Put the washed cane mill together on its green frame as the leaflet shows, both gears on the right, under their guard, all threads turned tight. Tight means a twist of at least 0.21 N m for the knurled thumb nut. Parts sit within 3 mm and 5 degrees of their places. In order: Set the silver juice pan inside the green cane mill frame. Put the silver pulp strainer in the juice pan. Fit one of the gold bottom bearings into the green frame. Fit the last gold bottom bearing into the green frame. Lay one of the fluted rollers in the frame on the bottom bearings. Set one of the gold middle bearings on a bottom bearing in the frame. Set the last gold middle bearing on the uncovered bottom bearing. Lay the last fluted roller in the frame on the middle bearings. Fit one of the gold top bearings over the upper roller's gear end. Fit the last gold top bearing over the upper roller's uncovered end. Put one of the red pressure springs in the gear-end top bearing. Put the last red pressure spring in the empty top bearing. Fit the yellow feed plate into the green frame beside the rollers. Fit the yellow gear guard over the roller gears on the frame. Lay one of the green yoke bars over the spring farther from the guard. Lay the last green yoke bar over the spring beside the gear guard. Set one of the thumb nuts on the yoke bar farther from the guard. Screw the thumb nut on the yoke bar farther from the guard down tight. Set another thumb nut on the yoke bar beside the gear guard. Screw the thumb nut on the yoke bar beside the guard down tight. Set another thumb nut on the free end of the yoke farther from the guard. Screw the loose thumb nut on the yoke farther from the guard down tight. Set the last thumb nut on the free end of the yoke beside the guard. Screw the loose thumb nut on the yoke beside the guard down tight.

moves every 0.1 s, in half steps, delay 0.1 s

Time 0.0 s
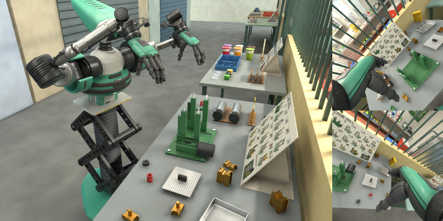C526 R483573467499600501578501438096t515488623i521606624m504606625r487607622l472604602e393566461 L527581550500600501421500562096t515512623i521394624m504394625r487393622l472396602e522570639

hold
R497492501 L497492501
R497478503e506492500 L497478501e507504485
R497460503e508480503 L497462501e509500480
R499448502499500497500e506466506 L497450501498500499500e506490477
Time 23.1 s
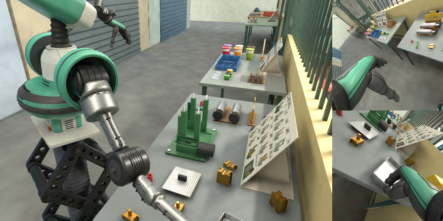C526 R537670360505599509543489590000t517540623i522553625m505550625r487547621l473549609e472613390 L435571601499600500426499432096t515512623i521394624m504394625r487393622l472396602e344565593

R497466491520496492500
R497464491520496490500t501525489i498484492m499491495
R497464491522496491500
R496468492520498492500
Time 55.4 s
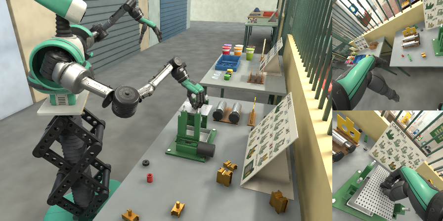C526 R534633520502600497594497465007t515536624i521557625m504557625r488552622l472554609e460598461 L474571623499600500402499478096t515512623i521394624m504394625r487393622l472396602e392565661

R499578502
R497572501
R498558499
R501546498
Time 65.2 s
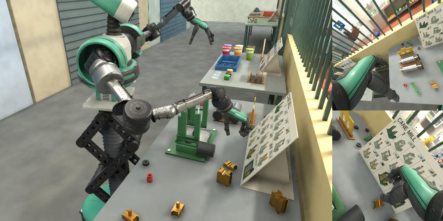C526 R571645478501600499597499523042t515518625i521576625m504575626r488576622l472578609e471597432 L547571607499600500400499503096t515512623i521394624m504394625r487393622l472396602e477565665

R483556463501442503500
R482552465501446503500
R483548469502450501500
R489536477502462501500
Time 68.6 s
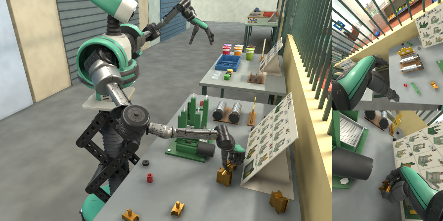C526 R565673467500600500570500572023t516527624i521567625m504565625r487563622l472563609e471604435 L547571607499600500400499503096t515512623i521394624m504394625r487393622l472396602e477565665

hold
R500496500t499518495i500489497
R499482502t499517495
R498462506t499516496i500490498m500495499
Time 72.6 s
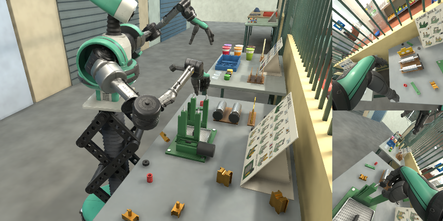C526 R538617538511598519533479592019t515530624i521564625m504564625r488564621l473567609e481596439 L547571607499600500400499503096t515512623i521394624m504394625r487393622l472396602e477565665

hold
hold
R487492489497492501500t500497500i500503500m500504500r500503500l500503500
R470484477495484503500t500491500i500509500m500509500r500509500l500508500
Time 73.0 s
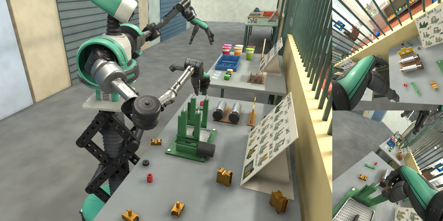C526 R537617538511598519532479592019t515530624i521564625m504564625r488565621l473567609e481596439 L547571607499600500400499503096t515512623i521394624m504394625r487393622l472396602e477565665

R451488465494476504500t500489500i500511500m500511500r500510500l500510500
R441498457492470504500r500508500
R448508461492474504500
R464512475495482503500
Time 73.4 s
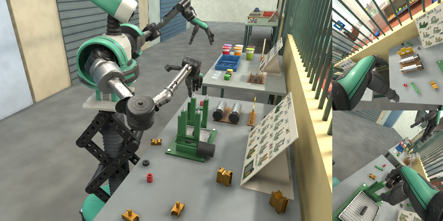C526 R527615530506599515515484597041t515519624i521575625m504575625r488575621l473577609e477594434 L547571607499600500400499503096t515512623i521394624m504394625r487393622l472396602e477565665

R481510487497490503500
R493504496
R498500499499498502500
hold
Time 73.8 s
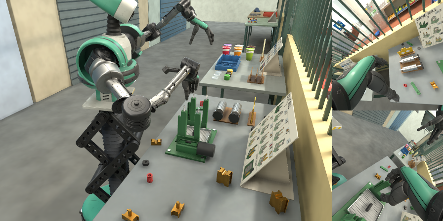C526 R523617528504599514509486599042t515518624i521575625m504575625r488576621l473577609e474594432 L547571607499600500400499503096t515512623i521394624m504394625r487393622l472396602e477565665

hold
B500500499
B497504490
B493512473
B490520455
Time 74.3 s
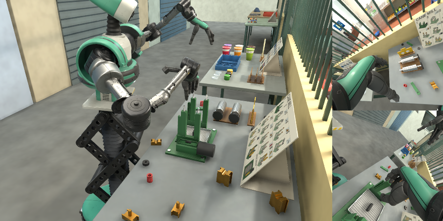C526 R523617526503599514511486598042t515518624i521575625m504575625r488576621l473577609e469594433 L548571605499600501400499505096t515512623i521394624m504394625r487393622l472396602e480565666

R496498507498500499500 B487525444
B486527440
B487525443
B490520453
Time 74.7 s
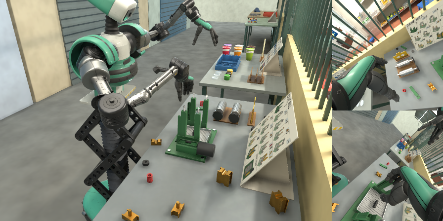C526 R514617524506599512527486595042t515518624i521575625m504575625r488576621l473577609e446594440 L552571598499600500402499522096t515512623i521394624m504394625r487393622l472396602e496565668

B493513469
hold
hold
hold
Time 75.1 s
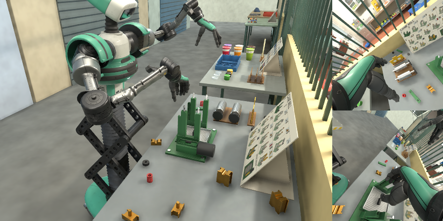C526 R511617523507599512534486593042t515518624i521575625m504575625r488576621l473577609e439594443 L554571594499600500404499529096t515512623i521394624m504394625r487393622l472396602e501565667

hold
hold
hold
hold
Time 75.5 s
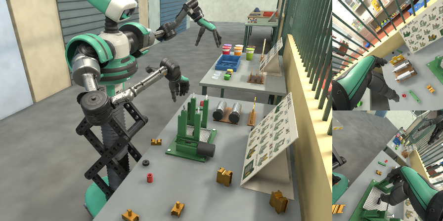C526 R511617523507599512534486593042t515518624i521575625m504575625r488576621l473577609e439594443 L554571594499600501404499529096t515512623i521394624m504394625r487393622l472396602e501565667

hold
R489516494500496500500
R477534492497490501500
R464554488495484503500
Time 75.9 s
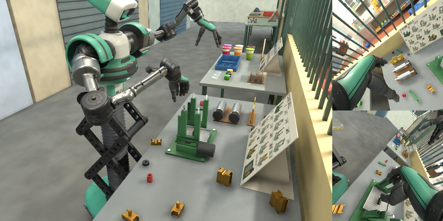C526 R509619522506599512532487594042t515518624i521575625m504575625r488576621l473577609e437594443 L554571594499600501404499529096t515512623i521394624m504394625r487393622l472396602e501565667

R454570485494478504500
R448582480494476504500
R446586480492476504500
R444588479493474502500
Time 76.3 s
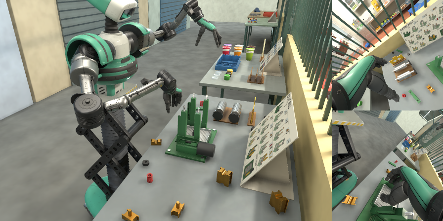C526 R499635519502600508517491598042t515518624i521575625m504575625r488576621l473577609e429597442 L554571594499600501404499529096t515512623i521394624m504394625r487393622l472396602e501565667

R444586479493474502500
R448582480493476502500
R451576482493478502500
R464558488493484502500
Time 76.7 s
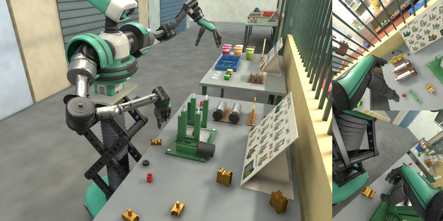C526 R489651514500600504501496600042t515518624i521575625m504575625r488576621l473577609e424599441 L554571594499600501404499529096t515512623i521394624m504394625r487393622l472396602e501565667

R475538492496490501500
R487518496497494501500
hold
R500500500
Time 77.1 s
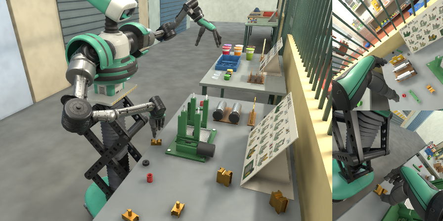C526 R483660512499600501492499600042t515518624i521575625m504575625r488576621l473577609e421600442 L554571594499600501404499529096t515512623i521394624m504394625r487393622l472396602e501565667

hold
hold
R500518500
R500536500
R500542500501502498500e503508505
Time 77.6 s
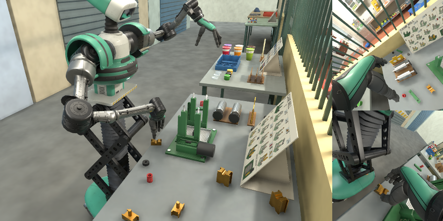C526 R483663512499600500492499600042t515518624i521575625m504575625r488576621l473577609e421601442 L554571594499600501404499529096t515512623i521394624m504394625r487393622l472396602e501565667

R500540500
R500538500
R500532500
R500518500
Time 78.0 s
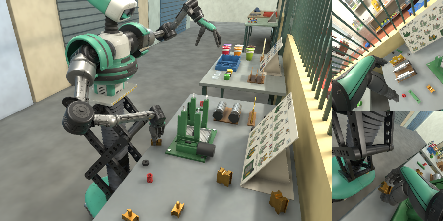C526 R483672512500600501493499600042t515518624i521575625m504575625r488576621l473577609e422604444 L554571594499600501404499529096t515512623i521394624m504394625r487393622l472396602e501565667

hold
hold
Rt500504500i500498500m500497500r500497500l500497500
Rt500509500i500492500m500492500r500492500l500491500
Rt500511500i500489500m500488500r500489500l500489500
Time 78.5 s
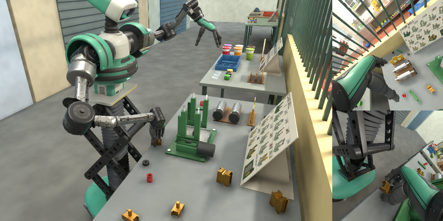C526 R483673512500600501493499600039t515520624i521574625m504574625r488574622l473576609e422604444 L554571594499600501404499529096t515512623i521394624m504394625r487393622l472396602e501565667

Rt500503500i500499500m500499500r500495500l500496500
Rt501512497i500496499m500498499r500496500l500497500
Rt502523493i499490497m501496498
Rt503529489i499485496m501492497
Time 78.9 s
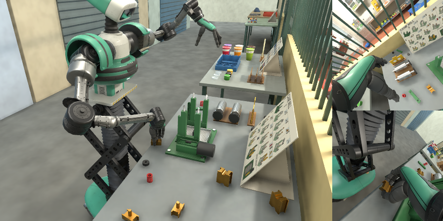C526 R483673512500600501493499600025t516529624i521569625m504568625r488566622l473567609e422604444 L554571594499600501404499529096t515512623i521394624m504394625r487393622l472396602e501565667

Ri499484496r500495498
Rt502527490i500482495m500491497r500494498l500498500
hold
Rt501526490r501496499
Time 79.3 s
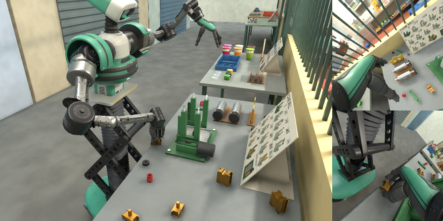C526 R483673512500600501493499600023t516530624i521569625m504567625r487565621l473566609e422604444 L554571594499600501404499529096t515512623i521394624m504394625r487393622l472396602e501565667

R500496500t501525491i499484496m500492498
R502480501t500523492i499485496m500493498
R506462502t500522492i499486496
R522444509500502500500t500521493m501494498r500497499
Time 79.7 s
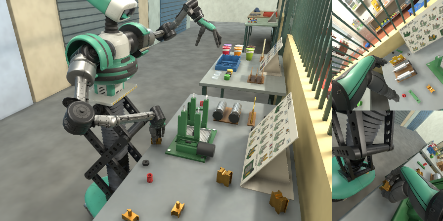C526 R484669512500600501493499600023t516530624i521569625m504567625r488565621l473565609e422603443 L554571594499600501404499529096t515512623i521394624m504394625r487393622l472396602e501565667

R542430520502504501500t500520493i500487496
R557418525504506499500
R564414528504506499500t499519494i500488497
R566412528504508499500
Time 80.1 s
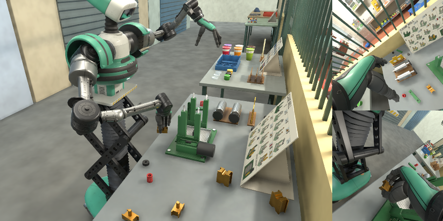C526 R493655517500600503496497600024t516529624i521568625m504567625r488565621l473565609e428602444 L554571594499600501404499529096t515512623i521394624m504394625r487393622l472396602e501565667

R566412528506508500500t500520493
R570412525507508498500e565484515
R570412525507508498500
R570414525507510498500
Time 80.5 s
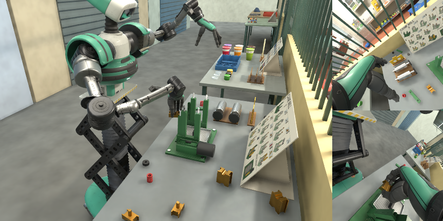C526 R509634523501600508502492600024t515529624i521568625m504567625r488565621l473565609e445600448 L554571594499600501404499529096t515512623i521394624m504394625r487393622l472396602e501565667

R572416524509512497500
R576418525509514497500
R577424528511514497500
R577438536513516494500
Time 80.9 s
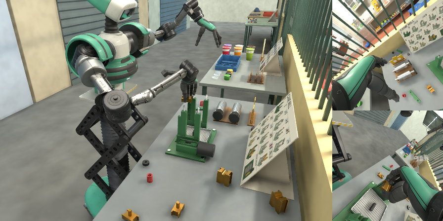C526 R524619528502599513510486599024t515529624i521568625m504567625r488565621l473565609e455597453 L554571594499600501404499529096t515512623i521394624m504394625r487393622l472396602e501565667

R572458543513518494500
R551484536510514495500
R528506524506510496500
R511512512
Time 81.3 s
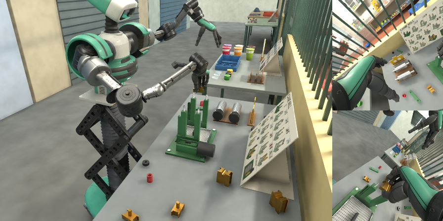C526 R537613537507597521521478595024t515529624i521568625m504567625r488565621l473565609e465596461 L554571594499600501404499529096t515512623i521394624m504394625r487393622l472396602e501565667

hold
R500500500
R500500500
hold
hold
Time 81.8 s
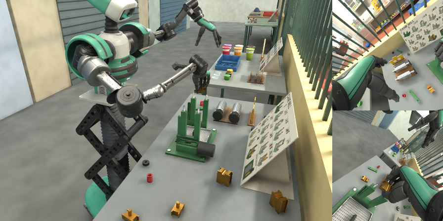C526 R538614537508597521521478595024t515529624i521568625m504567625r488565621l473565609e465596461 L554571594499600501404499529096t515512623i521394624m504394625r487393622l472396602e501565667

hold
R500502500502502501500
R502506501e499498497
R502508501501504503500
R499510502
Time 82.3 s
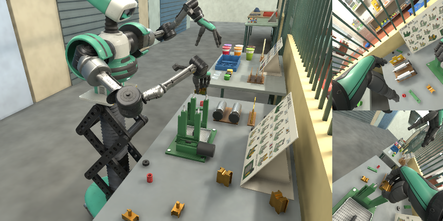C526 R538615538508597522523477595024t515529624i521568625m504567625r488565621l473565609e464596461 L554571594499600501404499529096t515512623i521394624m504394625r487393622l472396602e501565667

R499510502
R500510500
R500510500
R498510499
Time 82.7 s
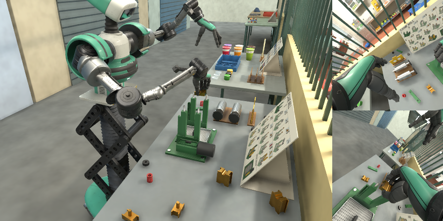C526 R538618538507597522524477594024t515529624i521568625m504567625r488565621l473565609e464597461 L554571594499600501404499529096t515512623i521394624m504394625r487393622l472396602e501565668

R498510499
R500510500
R500510500
R500510500
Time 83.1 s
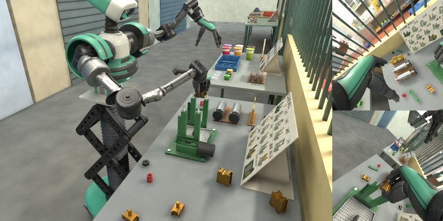C526 R538620538507597522524477594024t515529624i521568625m504567625r488565621l473565609e463598461 L554571594499600501404499529096t515512623i521394624m504394625r487393622l472396602e501565667

R500510500
R500508500
R498508499
R498506499
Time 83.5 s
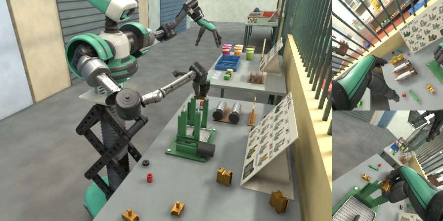C526 R538622538507597522524477594024t515529624i521568625m504567625r488565621l473565609e463599461 L554571594499600501404499529096t515512623i521394624m504394625r487393622l472396602e501565667

R499506502
R503502505
R502500507497500501500
R504502508488500504500
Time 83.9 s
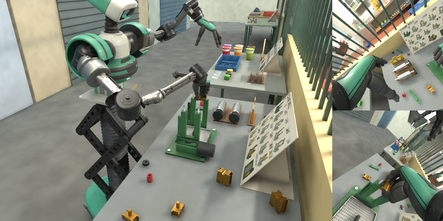C526 R539624538507597522524477594024t516529624i521568625m504567625r488565621l473565609e463600462 L554571594499600501404499529096t515512623i521394624m504394625r487393622l472396602e501565667

R503506509478500508500
R503508509476500509500
R502508507478500509500
R501504504485500506500
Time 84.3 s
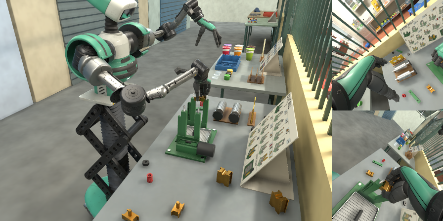C526 R539626539501600506525494597024t516528624i521568625m504567625r488565621l473565609e469595466 L554571594499600501404499529096t515512623i521394624m504394625r487393622l472396602e501565667

R501500503493500502500
hold
hold
hold
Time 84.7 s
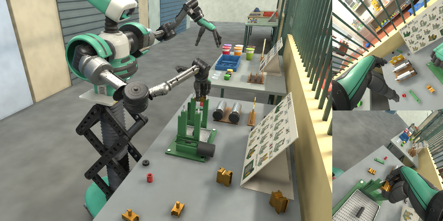C526 R539626539500600502525498597024t516529624i521568625m504567625r488565621l473565609e470594466 L554571594499600501404499529096t515512623i521394624m504394625r487393622l472396602e501565667

hold
hold
R497518501499496496500
R497538503497494489500
R495544503492496474500
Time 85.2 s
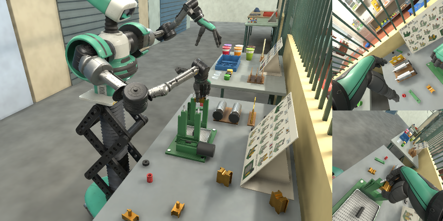C526 R539630539503600502523498597024t516528624i521568625m504566625r488564621l473565609e469596466 L554571594499600501404499529096t515512623i521394624m504394625r487393622l472396602e501565667

R492538504485498461500t499521493i500488496m499495498r500499500
R491532503482498452500e468510470
R491530503481498449500
R492526506479500449500t498522493i499487497m501497499r500498499
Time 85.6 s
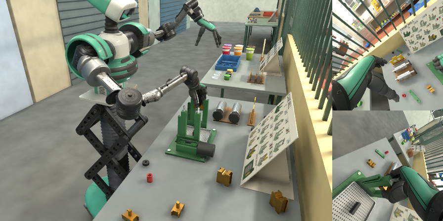C526 R538636539531595492522502598022t516529624i522568625m503564624r488564621l473565609e464598462 L554571594499600501404499529096t515512623i521394624m504394625r487393622l472396602e501565667

R492528506479500449500t499523492i499486496m501496499r500498500l500499500
R494530506479500449500t499524492
R494536504480500451500r500499500
R496536505480500451500r500498500
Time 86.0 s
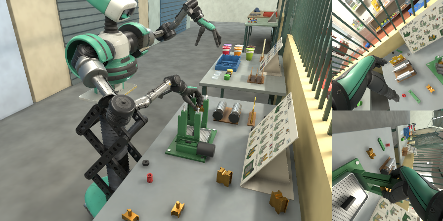C526 R538642540567571477525508597022t515528624i521567625m504564624r488562621l473564609e454606458 L554571594499600501404499529096t515512623i521394624m504394625r487393622l472396602e501565667

R497538503480500453500
R497538503482500460500t500523493i500488497
R499540504485500468500
R499544504490500480500t501522493r500499500
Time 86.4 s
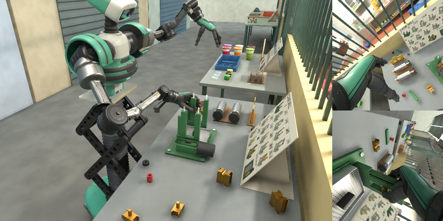C526 R537646540583547471528511595022t514528624i521567625m504564624r488560621l473564609e447614460 L554571594499600501404499529096t515512623i521394624m504394625r487393622l472396602e501565667

R499550504492500491500t501521494i499489498
R501550503i499490498
R501546503498498499500t501520494r500501500
R501530503i500491498m501497499
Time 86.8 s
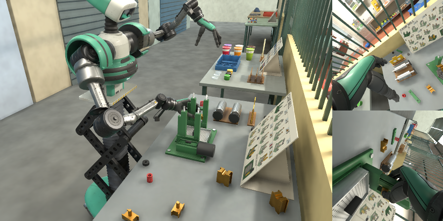C526 R537654540586539469529512595023t514527624i521566625m504564625r488559621l473564609e442620464 L554571594499600501404499529096t515512623i521394624m504394625r487393622l472396602e501565667

R501516503499500502500t501519495i500492498
Rt501518495
Ri500493498m500497498r500499500
R500500500500500500500t501517495
Rt502517495
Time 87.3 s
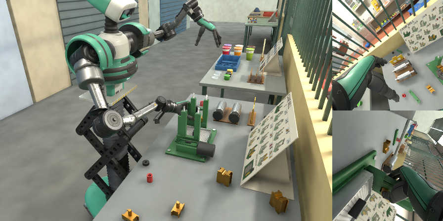C526 R537656540587539469529512595024t514527625i521566625m504564625r488560621l473564609e441621465 L554571594499600501404499529096t515512623i521394624m504394625r487393622l472396602e501565667

R501500503
hold
R500498500500500500500
hold
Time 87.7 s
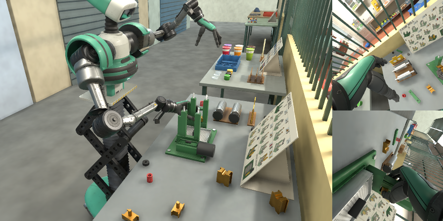C526 R537656540587539469529511595024t515527624i522567625m504565625r488560621l473564609e441621464 L554571594499600501404499529096t515512623i521394624m504394625r487393622l472396602e501565667

R499500502
hold
Rt501516496r500501500
R499502502499500502500t500507498i500496499m500498499
R501506503499500504500t500499500i500501500m500501500r500499500
R501506503r500501500l500501500
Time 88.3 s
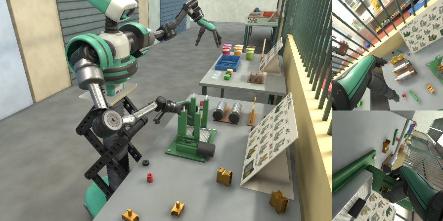C526 R537656540587539469528511595024t515527624i522567625m504565625r488560621l473564609e441621464 L554571594499600501404499529096t515512623i521394624m504394625r487393622l472396602e501565667

Rt500499500i500502500m500502500r500502500l500502500
Rt499499500i500502500m500503500r500503500l500503500
Rt499498500i500504500m500504500r500504500l500504500
Rt500493499i500507500m500507500r500512500l500512500
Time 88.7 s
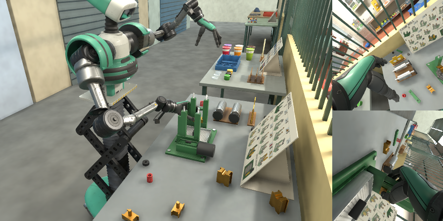C526 R537657540586540469528512595030t515524625i522570625m504568625r488562621l473566609e441621465 L554571594499600501404499529096t515512623i521394624m504394625r487393622l472396602e501565667

Ri499505500m500506500r500513500
Rt500496500
hold
Lm500501500r500501500
